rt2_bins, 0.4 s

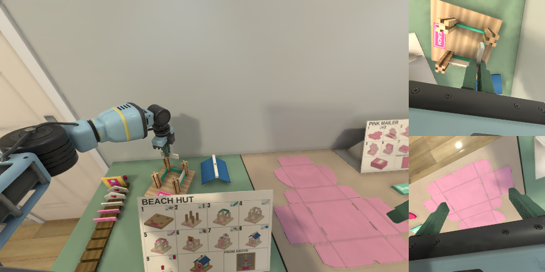R 324 -468 333, 1 -1 -100, 1 100 -1, 110. L 605 225 193, -1 0 -100, 99 -16 -1, 5. Base. Head 5 38. Camera 158 8 661, 79 7 -62, 9 -100 0

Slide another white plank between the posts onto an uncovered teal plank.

0 128 128 128 128 128 128 0 141 120 100 128 128 122 255 128 128 128 128 128
